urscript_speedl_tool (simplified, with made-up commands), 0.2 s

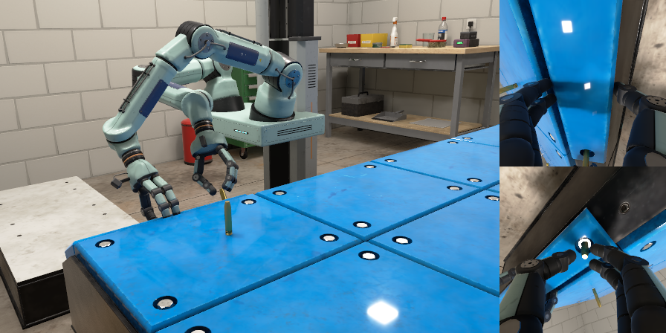R -104 426 1272, 24 81 -53, 93 -34 -10, 23, tips 0 -23 176, 15 23 178, -15 23 178. L -250 469 1134, 45 78 -44, -45 62 64, 102, tips 0 62 176, 15 -64 178, -15 -61 178. Camera 483, -1 28 96, 100 3 0

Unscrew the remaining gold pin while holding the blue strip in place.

right: speedl(in_tool([0.009, 0.001, 0.054, -0.03, 0.01, 0.05]), a=5)
right: rq_move(218)
right: set_thumb([0.000, -0.010, 0.005])
right: set_index([0.000, 0.005, 0.005])
right: set_middle([0.000, 0.006, 0.005])
left: speedl(in_tool([0.000, 0.000, 0.000, 0.00, 0.00, 0.00]), a=5)
left: rq_move(109)
left: set_thumb([0.000, 0.000, 0.000])
left: set_index([0.000, 0.000, 0.000])
left: set_middle([0.000, 0.000, 0.000])
